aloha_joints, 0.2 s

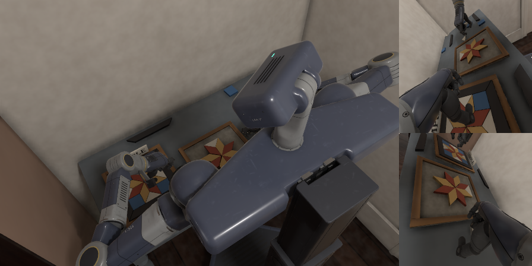R joints 78 86 -129 121 66 -22 -2, 335 -188 47, -1 1 -100, 62 79 1, 33, tips 16 14 109, 16 79 110, 6 43 74, -10 41 65, -21 39 60. L joints 82 71 -102 107 99 -61 -56, 371 223 86, 0 -1 -100, -26 97 0, 33, tips 16 -14 108, 16 -80 110, 6 -43 74, -10 -40 66, -22 -39 59. Torso joints 607. Base. Camera -238 335 1133, 54 -25 -81, -52 -85 -8
[1.435, 1.237, -1.779, 1.871, 1.720, -1.066, -0.979, 0.34, 0.016, -0.014, 0.108, 0.016, -0.080, 0.110, 0.006, -0.043, 0.074, -0.010, -0.040, 0.066, -0.022, -0.039, 0.059, 1.362, 1.494, -2.256, 2.105, 1.152, -0.391, -0.042, 0.34, 0.016, 0.014, 0.109, 0.016, 0.079, 0.110, 0.006, 0.043, 0.074, -0.010, 0.041, 0.065, -0.021, 0.039, 0.060, 0.607, 0.000, 0.000, 0.000]

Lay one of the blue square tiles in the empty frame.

[1.435, 1.236, -1.782, 1.871, 1.717, -1.064, -0.979, 0.34, 0.015, -0.014, 0.108, 0.016, -0.080, 0.110, 0.006, -0.044, 0.074, -0.010, -0.040, 0.066, -0.021, -0.039, 0.059, 1.354, 1.608, -2.313, 2.046, 1.534, -0.273, -0.407, 0.34, 0.016, 0.014, 0.109, 0.016, 0.080, 0.110, 0.006, 0.043, 0.074, -0.010, 0.040, 0.066, -0.021, 0.039, 0.059, 0.608, 0.000, 0.000, 0.000]
